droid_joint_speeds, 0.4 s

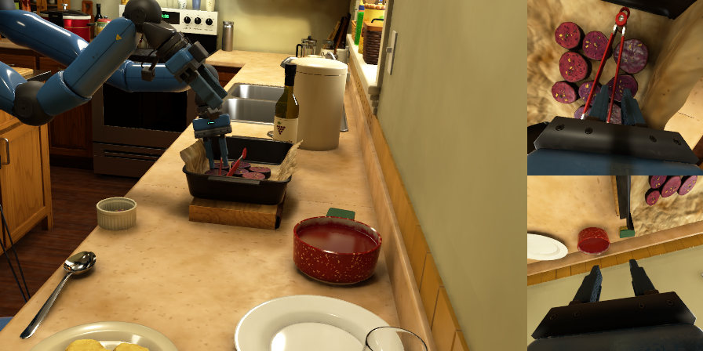R joints 2 59 78 5 -93 2, 808 -225 1226, 70 5 -71, 0 100 7, 50. L joints -14 65 31 7 -80 110, 779 17 1002, 24 -18 -95, -97 -12 -22, 25. Torso joints 672. Camera 1005 -1408 1478, -7 94 -33, 99 10 7

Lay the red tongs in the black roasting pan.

[0.00, 0.00, 0.01, 0.00, 0.00, 0.00, 0.46, 0.00, -0.02, 0.09, 0.00, -0.07, 0.01, 0.73, 0.000]
